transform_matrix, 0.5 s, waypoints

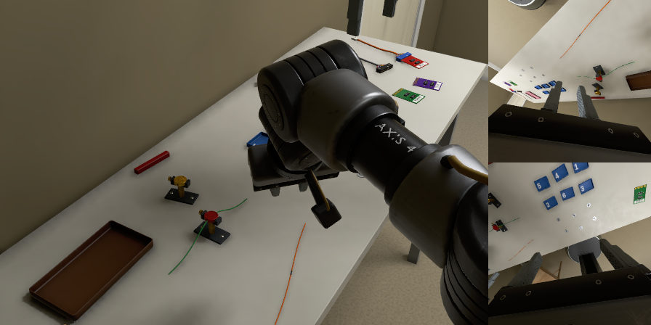R 506 100 315, 0 0 -100, 0 -100 0, 110. L 414 447 188, 36 -42 -83, 64 76 -11, 30. Camera 61 931 661, 54 -60 -59, -74 -67 0
right matrix: 1.000 0.000 0.000 0.506 0.000 -1.000 0.000 0.100 0.000 0.000 -1.000 0.315; gripper: 0.110
left matrix: -0.680 0.636 0.365 0.414 0.487 0.764 -0.424 0.447 -0.548 -0.110 -0.829 0.188; gripper: 0.030

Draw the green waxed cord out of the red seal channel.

right matrix: 1.000 0.001 0.000 0.506 0.001 -1.000 0.000 0.100 0.000 0.000 -1.000 0.316
left matrix: -0.435 0.893 0.115 0.499 0.865 0.450 -0.223 0.473 -0.251 0.003 -0.968 0.132
